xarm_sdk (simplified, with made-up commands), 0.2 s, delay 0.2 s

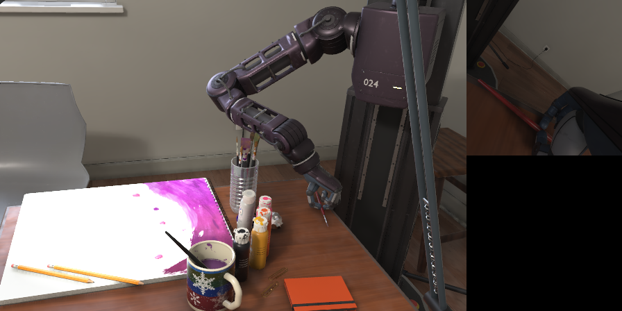R 314 -47 -1, 16 8 -98, -38 93 1, 0, tips 14 27 90, 17 42 91, 6 37 54, -8 34 48, -18 33 43. Camera 1224 195 572, -79 -43 -43, -49 87 4
arm.set_servo_cartesian([313.8, -47.5, -1.3, 179.5, 10.4, -157.9])
arm.set_gripper_position(0)
arm.move_thumb(13.7, 27.5, 90.1)
arm.move_index(16.5, 42.1, 91.4)
arm.move_middle(5.6, 37.2, 53.7)
arm.move_ring(-8.2, 34.0, 48.4)
arm.move_little(-17.8, 33.3, 43.5)

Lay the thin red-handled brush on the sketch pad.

arm.set_servo_cartesian([315.3, -47.4, 15.5, 179.6, 10.9, -160.8])
arm.move_thumb(16.6, 39.6, 84.0)
arm.move_index(18.4, 30.2, 82.5)
arm.move_middle(5.6, 38.0, 53.0)
arm.move_ring(-8.2, 34.8, 47.8)
arm.move_little(-18.0, 35.0, 43.1)
